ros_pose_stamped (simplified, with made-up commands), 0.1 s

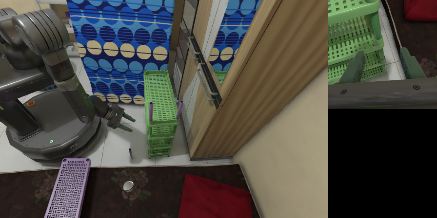R 300 -526 324, 53 -60 -59, -75 -66 0, 55. Camera 69 -959 1055, 47 43 -77, 73 -67 8
pose: {position: {x: 0.3005, y: -0.5265, z: 0.3243}, orientation: {x: 0.813, y: -0.369, z: 0.411, w: 0.184}}
gripper: {position: 0.0555}

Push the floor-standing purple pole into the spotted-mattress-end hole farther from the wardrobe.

pose: {position: {x: 0.2864, y: -0.5153, z: 0.2727}, orientation: {x: 0.809, y: -0.379, z: 0.408, w: 0.189}}
